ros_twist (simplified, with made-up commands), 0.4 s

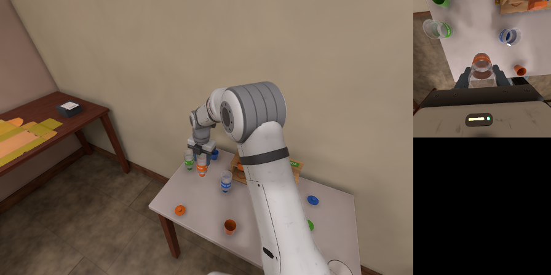R 565 294 234, -1 -1 -100, -28 -96 1, 51. Base. Camera 7 166 856, 75 14 -65, 19 -98 0

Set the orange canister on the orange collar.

twist: {linear: {x: 0.123, y: -0.182, z: 0.064}, angular: {x: 0.00, y: 0.00, z: 0.00}}
gripper: {position: 0.047}
cmd_vel: {linear: {x: 0.000, y: 0.000}, angular: {z: 0.000}}
